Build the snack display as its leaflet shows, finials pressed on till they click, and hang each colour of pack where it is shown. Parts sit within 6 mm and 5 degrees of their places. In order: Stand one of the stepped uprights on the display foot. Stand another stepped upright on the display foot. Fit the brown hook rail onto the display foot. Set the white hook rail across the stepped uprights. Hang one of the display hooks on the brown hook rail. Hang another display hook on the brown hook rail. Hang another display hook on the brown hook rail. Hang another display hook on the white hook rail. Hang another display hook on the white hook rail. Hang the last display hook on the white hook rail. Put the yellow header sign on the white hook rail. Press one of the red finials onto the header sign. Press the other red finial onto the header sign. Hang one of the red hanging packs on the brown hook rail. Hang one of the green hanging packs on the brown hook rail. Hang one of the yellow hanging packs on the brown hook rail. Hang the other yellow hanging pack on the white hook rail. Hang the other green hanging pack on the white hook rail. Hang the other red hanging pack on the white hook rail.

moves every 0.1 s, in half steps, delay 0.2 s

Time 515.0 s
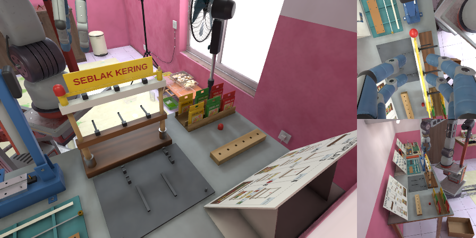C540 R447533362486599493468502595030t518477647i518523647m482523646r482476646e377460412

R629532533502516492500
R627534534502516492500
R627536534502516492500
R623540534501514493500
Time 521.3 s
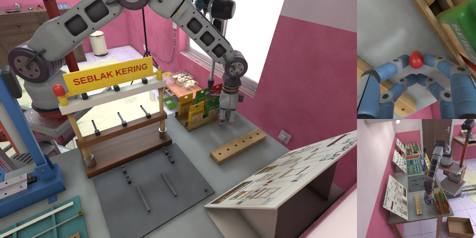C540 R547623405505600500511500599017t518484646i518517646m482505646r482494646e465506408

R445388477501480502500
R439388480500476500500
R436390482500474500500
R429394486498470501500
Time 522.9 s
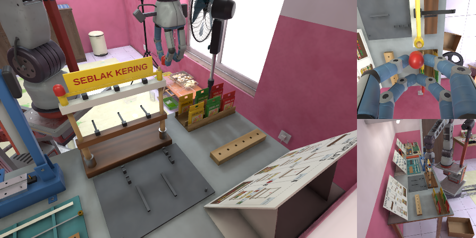C540 R490552389504600502450500587017t518484646i518517646m482505646r482494646e399462407

hold
hold
R502504499
R502508499
R500512500500498500500
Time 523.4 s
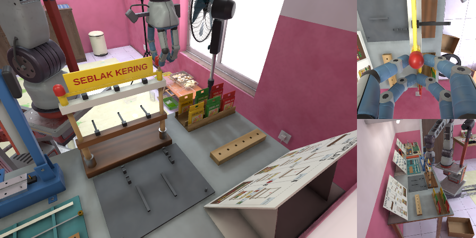C540 R488553389504600502450500586017t518484646i518517646m482505646r482494646e399462407

R500514500
R500514500
R500512500
R500506500
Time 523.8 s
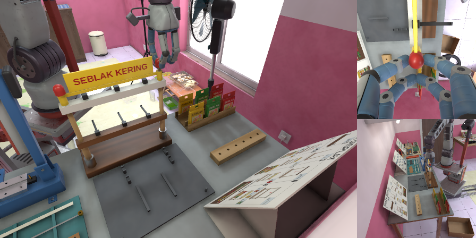C540 R489556388504600502449500586017t518484646i518517646m482505646r482494646e399462407

hold
hold
R500500500
hold
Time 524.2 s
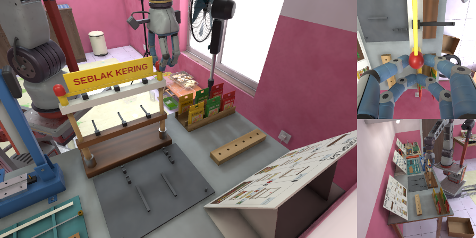C540 R489557388504600502449500586017t518484646i518517646m482505646r482494646e400463406

R500502500
R500504500
R500508500
R500508500
R500508500
R500510500
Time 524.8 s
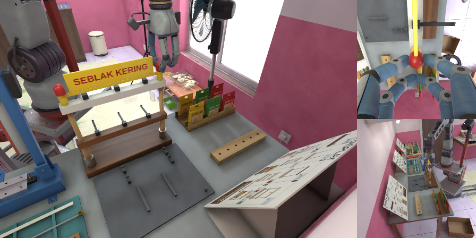C540 R489558388504600502449500586017t518484646i518517646m482505646r482494646e400463406

hold
R500508500
hold
hold
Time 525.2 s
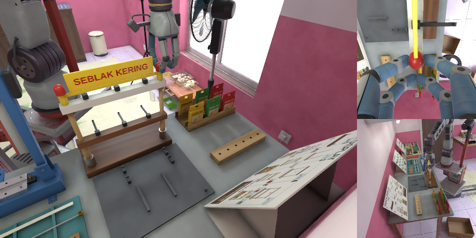C540 R489558388504600502449500586016t518484646i518517646m482505646r482494646e400463406

R500502500
R500496500
R500496500
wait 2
R500500500t500507498i500491497m500491496r500509496
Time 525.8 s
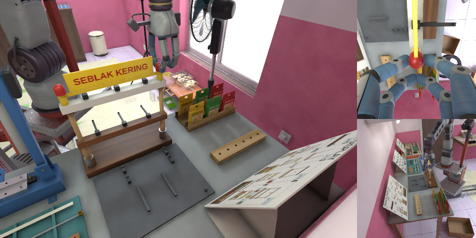C540 R489558388504600502449500586017t518484646i518517646m482505646r482494646e400463406

Rt500499500i500499500m500499500r500501500
Ri500501500m500501500r500499500
hold
R501490502t500500499i500501499m500500499r500499499
R506478506t500499500i500501500m500501500
R518476517498500501500t500495500i500504500m500505500r500495500
R532488530t500500501i500500501m500509501r500492501
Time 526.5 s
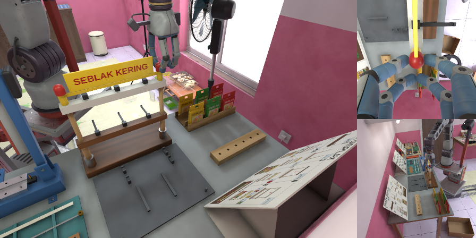C540 R489557389504600502449500586022t518481646i518519646m482507646r482492646e400462407

R551510548i500499500m500508500r500494501
R563530562t500504499i500494498m500499498r500502498
R574548574t500501500i500499500m500502500r500498500
R578558578500500500500t500501500r500499500
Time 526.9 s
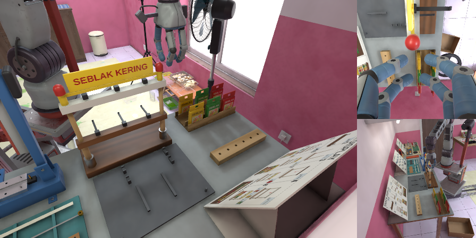C540 R496556396503600502449500586023t518481647i518520646m482514646r482486646e407464408

R578566581t500505499i500495499m500495499r500505499
R575570580t500510496i500486495m500486494r500514495
R573570581t500513495i500482493m500483492r500517493
R571572582500500500500t500497502i500503502m500507502r500493502
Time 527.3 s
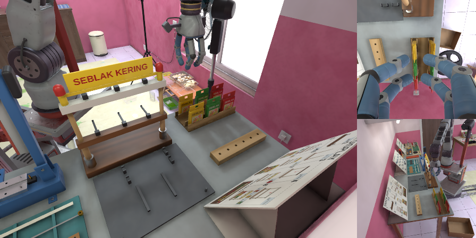C540 R512568411502600501449500586015t518485646i518516646m482512646r482488645e425471412

R570572583
R568574584500498500500
R568574584
R566574585
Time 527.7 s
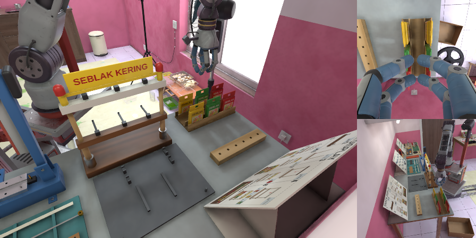C540 R526582428501600501449500586012t518485646i518514646m482513646r482487646e442482419

R561570576
R557562567500500500500
R548552551
R538540536
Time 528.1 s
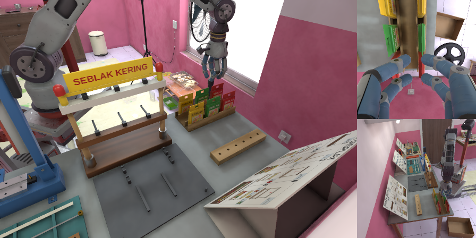C540 R539596444501600501448500586016t518484647i518516647m482515646r482485646e456496428

R521522518
hold
hold
hold
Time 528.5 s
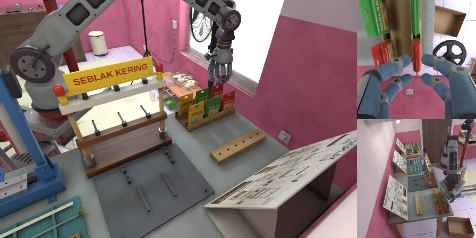C540 R545603450501600500448500586016t518484647i518516647m482515646r482485646e460503431

R500512500
R500526500501500502500
R500534500
R499530498
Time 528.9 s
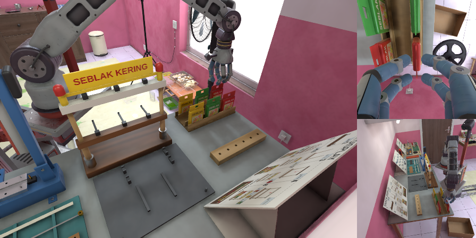C540 R545605451501600501448500586016t518484647i518516647m482515646r482485646e461504431

R499520498
hold
hold
Rt500503500i500498500m500499500r500501500
